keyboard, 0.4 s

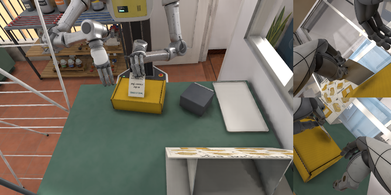R -225 565 648, 3 100 -9, 29 -9 -95, 75, tips 11 6 133, 25 97 135, 6 97 135, -12 97 131. L -81 537 622, 12 45 -89, 10 88 46, 0, tips 18 -44 133, 25 -56 135, 6 -56 135, -11 -50 130. Base. Camera 690, -5 75 66, 100 7 0

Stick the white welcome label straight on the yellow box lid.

R> d38 r1 s18 i3 q5 j1 L> d2 f24 w11
